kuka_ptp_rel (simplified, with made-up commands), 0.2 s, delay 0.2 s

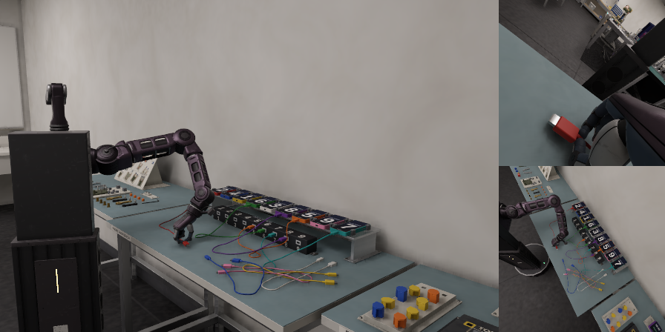R joints 134 68 95 104 34 51 -59, -71 -435 6, 1 0 -100, -27 96 0, 0, tips 15 32 90, 16 44 91, 6 36 55, -8 34 49, -18 33 45. Torso joints 649. Base. Camera -1610 -302 569, 96 -24 -17, -25 -97 1

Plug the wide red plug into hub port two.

PTP_REL {A1 0.18, A2 -1.42, A3 -1.65, A4 0.99, A5 0.25, A6 1.16, A7 -1.17}
SET_little({little_x -0.4, little_y 1.0, little_z -1.1})
